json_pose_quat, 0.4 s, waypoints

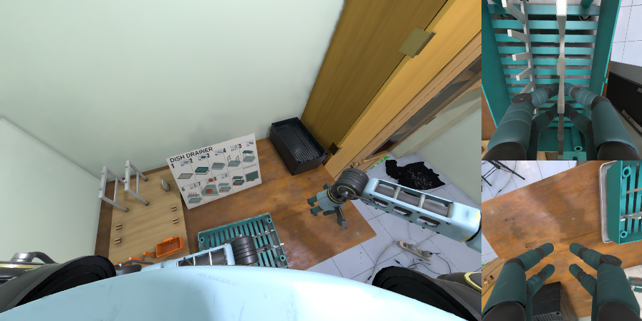R 334 -300 209, 0 0 -100, -9 100 0, 22, tips 19 -19 131, 19 19 131, -19 19 131, -19 -19 131. L 167 -9 110, 0 0 -100, -96 -29 0, 0, tips 19 7 130, 19 -7 130, -19 -7 131, -19 7 130. Base. Camera 123 0 834, 57 2 -82, 3 -100 0
{"right": {"position": [0.334, -0.300, 0.209], "rotation": [0.001, -0.044, 0.999, 0.000], "gripper": 0.022, "thumb": [0.019, -0.019, 0.131], "index": [0.019, 0.019, 0.131], "middle": [-0.019, 0.019, 0.131], "ring": [-0.019, -0.019, 0.131]}, "left": {"position": [0.167, -0.009, 0.110], "rotation": [0.001, 0.804, -0.594, 0.001], "gripper": 0.000, "thumb": [0.019, 0.007, 0.130], "index": [0.019, -0.007, 0.130], "middle": [-0.019, -0.007, 0.131], "ring": [-0.019, 0.007, 0.130]}, "base": [0.000, 0.000, 0.000]}

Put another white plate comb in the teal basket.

{"right": {"position": [0.334, -0.300, 0.208], "rotation": [0.001, -0.044, 0.999, -0.001], "thumb": [0.019, -0.019, 0.130], "index": [0.019, 0.020, 0.131], "ring": [-0.019, -0.020, 0.131]}, "left": {"position": [0.166, -0.006, 0.103], "rotation": [-0.022, 0.801, -0.599, -0.015], "thumb": [0.019, -0.025, 0.106], "index": [0.019, 0.036, 0.087], "middle": [-0.019, 0.039, 0.085], "ring": [-0.019, -0.038, 0.085]}}
